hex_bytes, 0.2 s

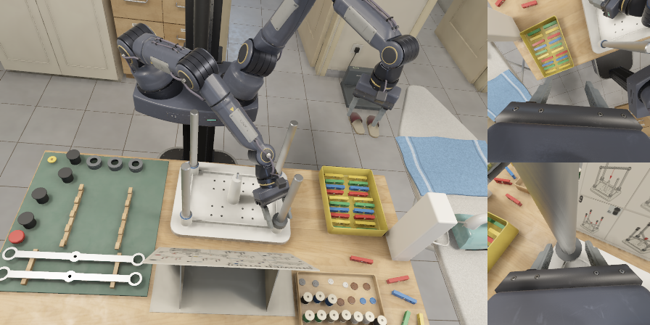R 240 978 534, 37 71 -60, -86 0 -52, 64. L 438 680 727, 0 100 0, -90 0 44, 66. Base. Camera 1061, 10 79 61, 99 -13 0

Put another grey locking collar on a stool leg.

7AE80476C8008008006B78047FC80380080080066C800800800
